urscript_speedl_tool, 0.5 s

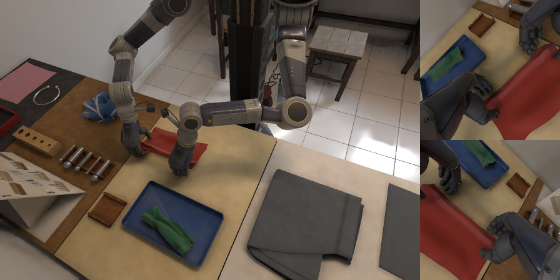R -317 777 557, 19 94 27, -27 31 -91, 44, tips 15 16 124, 21 76 126, 4 75 125, -13 76 122, -28 76 110. L -164 777 475, 11 94 31, 61 -31 73, 45, tips 15 -16 124, 21 -77 125, 4 -75 125, -13 -74 122, -28 -79 109. Base. Camera 800, -7 81 59, 100 9 0

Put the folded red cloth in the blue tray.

speedl(in_tool([-0.005, 0.024, -0.013, -0.12, 0.00, 0.00]), a=5) # right
rq_move(133) # right
set_thumb([0.000, 0.000, 0.000]) # right
set_index([0.000, 0.000, 0.000]) # right
set_middle([0.000, 0.000, 0.000]) # right
set_ring([0.000, 0.000, 0.000]) # right
set_little([0.000, 0.000, 0.000]) # right
speedl(in_tool([-0.004, -0.024, -0.014, 0.13, 0.00, 0.01]), a=5) # left
rq_move(134) # left
set_thumb([0.001, -0.002, 0.000]) # left
set_index([0.000, 0.002, 0.000]) # left
set_middle([0.000, 0.000, 0.000]) # left
set_ring([0.000, 0.000, 0.000]) # left
set_little([0.003, -0.001, 0.000]) # left
set_base([0.000, 0.000, 0.000])
